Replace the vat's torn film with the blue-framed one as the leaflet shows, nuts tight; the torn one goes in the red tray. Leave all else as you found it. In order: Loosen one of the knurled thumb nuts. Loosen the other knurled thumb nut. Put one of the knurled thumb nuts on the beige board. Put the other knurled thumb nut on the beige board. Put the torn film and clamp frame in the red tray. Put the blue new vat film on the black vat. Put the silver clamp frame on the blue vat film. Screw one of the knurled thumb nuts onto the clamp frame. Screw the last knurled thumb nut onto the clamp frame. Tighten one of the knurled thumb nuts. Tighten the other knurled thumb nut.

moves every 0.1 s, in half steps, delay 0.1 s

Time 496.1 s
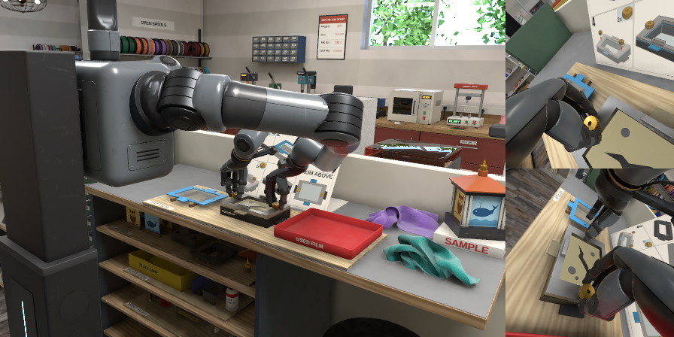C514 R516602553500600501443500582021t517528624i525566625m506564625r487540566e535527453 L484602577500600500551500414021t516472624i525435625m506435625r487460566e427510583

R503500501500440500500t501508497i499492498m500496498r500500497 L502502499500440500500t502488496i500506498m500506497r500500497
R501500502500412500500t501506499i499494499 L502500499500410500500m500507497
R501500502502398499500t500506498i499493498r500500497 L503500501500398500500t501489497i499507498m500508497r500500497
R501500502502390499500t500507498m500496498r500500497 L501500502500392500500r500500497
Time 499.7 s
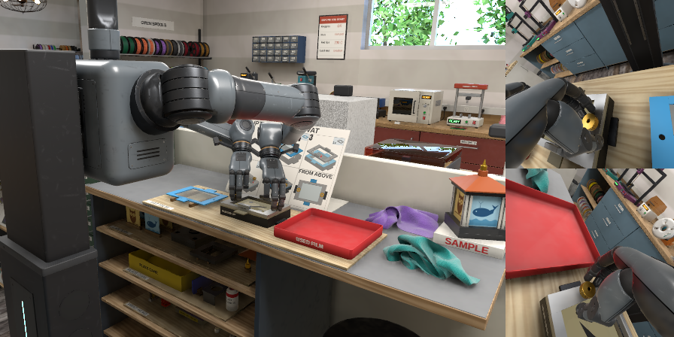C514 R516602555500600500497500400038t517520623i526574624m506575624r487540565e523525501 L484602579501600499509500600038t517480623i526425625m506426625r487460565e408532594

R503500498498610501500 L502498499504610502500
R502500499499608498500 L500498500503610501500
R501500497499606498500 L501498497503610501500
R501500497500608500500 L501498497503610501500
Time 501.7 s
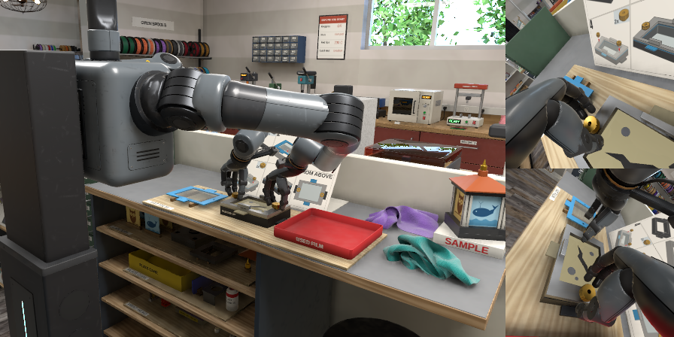C514 R516602553500600500446500584038t517520623i526574624m506574624r487540567e535526452 L484602577500600500548500412037t517480623i526426624m506426625r487459566e428508582

hold
Lm500501499
R500500500t500505500i500495500m500494500 L497498499t500494500i499506500m500507499
R502500499500498500500t500511500i499489500m500489500 L498498497500498500500t500489500i499511500m500512500
R502500499500496500500t500511500i499489500m500488500 L498498497499496498500t500489500i499511500
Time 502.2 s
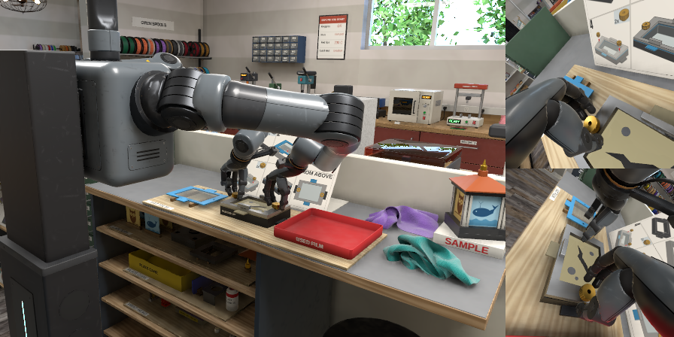C514 R516602553500600500446500584032t517522623i526571624m506571625r487540567e535526452 L484602577500600500548500412031t517477624i526429625m506431624r487459566e428508582

R502500499500492500500t500501500i500501500m500499500 L499500498499492498500t500497500i500501500m500501500
R500500500500484500500t501502499i500500499m500500499r500500498 L499500498500484500500t501494498i500501499m500501498r500500498
R500500500500472500500t501507498i500497499m500499498r500500497 L501500497501472502500t501489496i500504498m500504497r500500497
R503500501500448500500t501512497i499493499m500494498 L503500501500446500500t501491497m500504498
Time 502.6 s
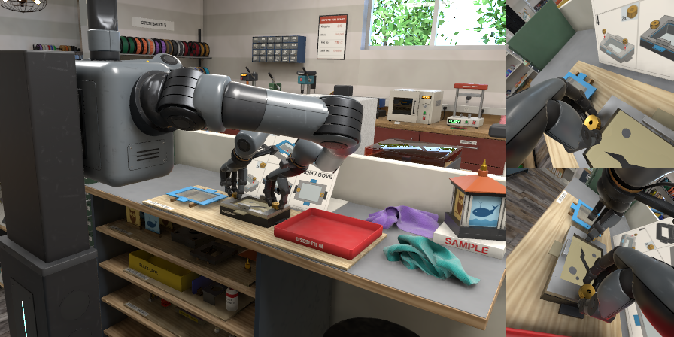C514 R516602553500600500438500579021t517528623i525567624m506565624r487540566e535528453 L484602577500600500556500417020t517471623i525434625m506435624r487459565e428509582

R501500502500416500500r500500497 L501500502500416500500t501494499m500503499r500500497
R501500502500396500500i499492498r500500497 L501500502500398500500t501494499i500506499m500504499r500500497
R500500504502392499500r500500497 L499500503499394498500t502492498
R499500503502392499500r500500497 L499500503499392498500t502490498i499506499m500504499r500500497
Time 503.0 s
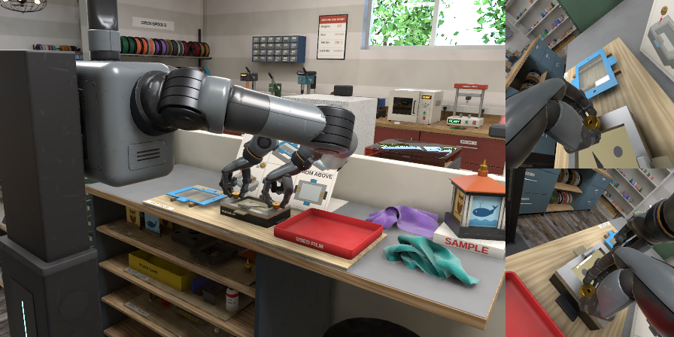C514 R517602553500600500403500525018t517531623i525567625m506564624r487540562e534533465 L484602577500600500595500469019t516470623i525434624m506436624r487459561e431517580

R499500503502392499500r500500497 L499500503500392500500t502490497
R499500503501390497500 L499500503500392500500m500504499r500499497
R499500503501390497500r500501498 L499500503500392500500i499507498
R498500501501390497500 L497500502500392500500r500499498
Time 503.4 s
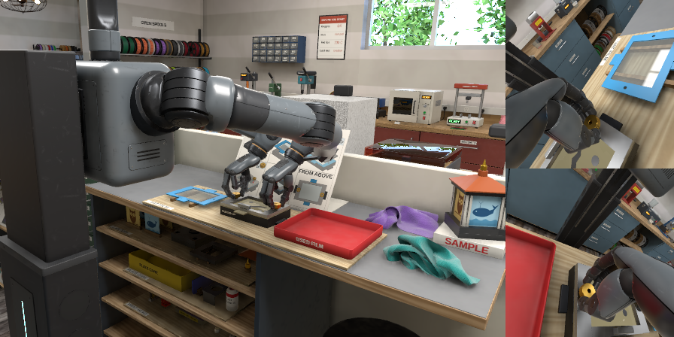C514 R516602554499600501422500437018t517531623i525567624m506564624r487540558e527532490 L484602578500600500582500558018t516470623i525434625m506436624r487459558e426529583

R498500501501392497500 L497502502501392497500
R498500501501392497500r500501499 L498502501501392497500e415508553
R498500501501390497500e486456531 L498500501499390498500
R498500501501390497500 L496502500500392500500
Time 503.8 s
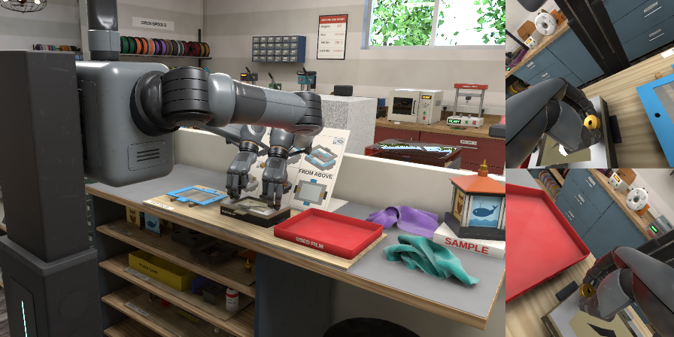C514 R516602554499600500483500401018t517530623i525566624m506563624r487542557e524528498 L484602578500600500523500597018t516470623i525435624m506436624r487458557e414531591

R500500500502390499500 L497502499502392499500
R500500500502392499500 L497502499501392497500
R499500498502392499500 L497502499501392497500
R499500498500398500500 L497502499501398497500
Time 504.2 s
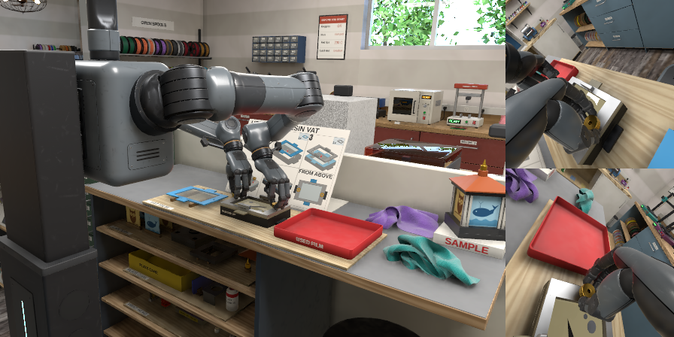C514 R516601554500600500570500429018t517530623i525566624m506563624r487542557e524516499 L483602578499600500435499576018t516470623i525435624m506436624r487458557e388529600

R502500499501408502500 L497502499501410497500e458436510
R502500499501420502500e510478481 L498502497502420499500e498404504
R499500498500452500500 L497500499502452499500
L497500499e502474499
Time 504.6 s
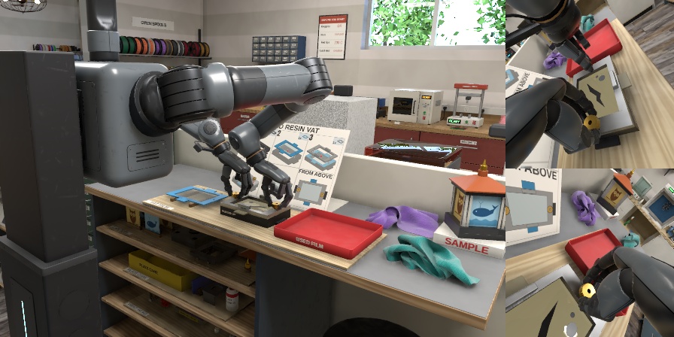C514 R516601554501600499597499475018t517530623i525566624m506563624r487542557e527510494 L483602578500600500405500531018t516470623i525435624m506436624r487458557e385516601

Le500494500
R500500500
L499500498500500500500
hold
